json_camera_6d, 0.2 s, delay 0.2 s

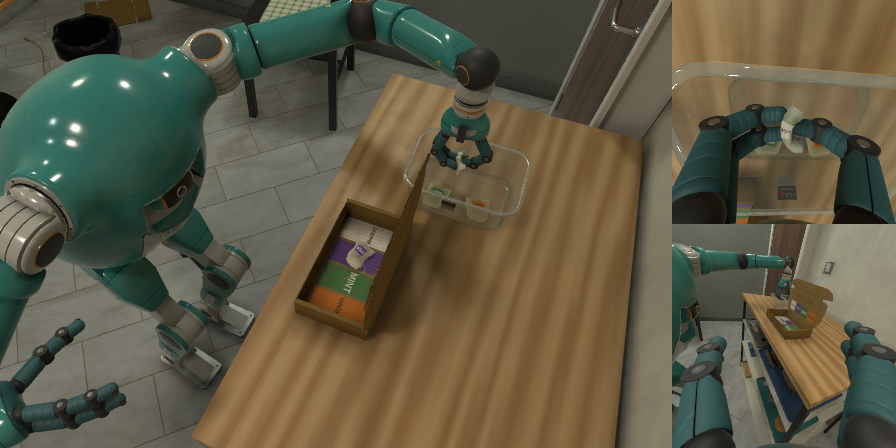R -320 179 658, 77 -48 43, 63 43 -65, 126, tips 0 -75 146, 12 74 147, -12 74 147. L 246 -122 1034, 4 59 81, 93 27 -24, 1, tips 0 14 129, 12 -5 131, -12 -3 131. Base. Camera 818, 1 -58 -82
{"right": {"position": [-0.320, 0.179, 0.658], "rotation": [-0.123, -0.766, -0.631, 0.628, 0.432, -0.647], "gripper": 0.126, "thumb": [0.000, -0.075, 0.146], "index": [0.012, 0.074, 0.147], "middle": [-0.012, 0.074, 0.147]}, "left": {"position": [0.246, -0.122, 1.034], "rotation": [0.360, -0.760, 0.541, 0.932, 0.269, -0.243], "gripper": 0.001, "thumb": [0.000, 0.014, 0.129], "index": [0.012, -0.005, 0.131], "middle": [-0.012, -0.003, 0.131]}, "base": [0.000, 0.000, 0.000]}

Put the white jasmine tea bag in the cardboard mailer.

{"right": {"position": [-0.320, 0.179, 0.659], "rotation": [-0.123, -0.766, -0.631, 0.628, 0.432, -0.647], "gripper": 0.126, "thumb": [0.000, -0.075, 0.146], "index": [0.012, 0.074, 0.147], "middle": [-0.012, 0.074, 0.147]}, "left": {"position": [0.245, -0.153, 0.990], "rotation": [0.358, -0.770, 0.528, 0.901, 0.138, -0.411], "gripper": 0.000, "thumb": [0.000, 0.009, 0.127], "index": [0.012, 0.001, 0.128], "middle": [-0.012, 0.003, 0.128]}, "base": [0.000, 0.000, 0.000]}
